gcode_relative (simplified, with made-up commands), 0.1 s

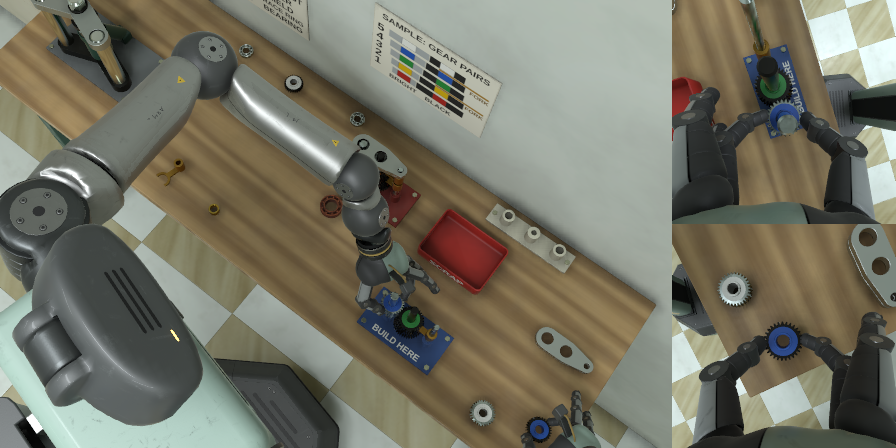R 506 -391 47, 8 46 -88, 99 -17 0, 37, tips 0 -29 145, 23 89 140, 0 25 146, -23 90 139. L 447 -44 108, -8 -47 -88, -98 17 0, 33, tips 0 27 144, 23 -78 145, 0 -24 146, -23 -78 145. Base. Camera 154 -229 1448, 22 26 -94, 76 -65 0

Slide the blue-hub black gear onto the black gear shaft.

T1 G91 G1 X0.0 Y0.0 Z0.0 A0.0 B0.0 C0.0 S21.1
T1 M100 (thumb) 0.0 2.0 0.0
T1 M100 (middle) 0.0 -2.9 -1.0
T1 M100 (ring) 0.0 -1.1 0.7
T2 G91 G1 X0.0 Y0.0 Z0.0 A0.0 B0.0 C0.0 S18.3
